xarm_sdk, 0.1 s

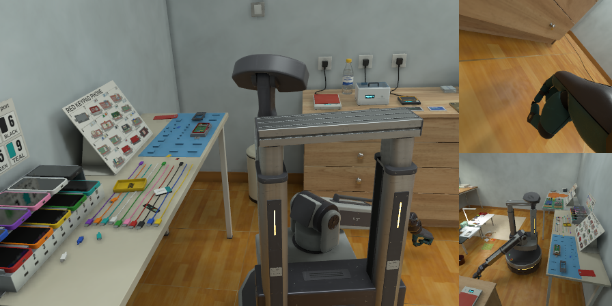R 445 -631 112, -1 -1 -100, 28 -96 0, 0, tips 18 38 104, 19 56 103, 7 33 73, -8 29 66, -17 30 59. Base. Camera -1154 263 1405, 91 2 -40, -1 -100 -7
arm.set_servo_cartesian([445.2, -630.8, 112.0, 179.8, 0.8, 16.2])
arm.set_gripper_position(0)
arm.move_thumb(17.5, 38.3, 104.0)
arm.move_index(19.3, 55.6, 103.3)
arm.move_middle(6.6, 32.7, 72.7)
arm.move_ring(-7.8, 28.7, 66.1)
arm.move_little(-17.2, 30.4, 58.7)
base.move(0.0, 0.0, 0.0)

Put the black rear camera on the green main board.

arm.set_servo_cartesian([451.0, -616.6, 162.9, 179.8, 0.7, 25.4])
arm.set_gripper_position(3)
arm.move_thumb(17.8, 42.1, 101.8)
arm.move_index(19.8, 51.7, 101.2)
arm.move_middle(6.6, 32.6, 73.4)
arm.move_ring(-8.0, 28.8, 64.3)
arm.move_little(-16.6, 30.5, 59.5)
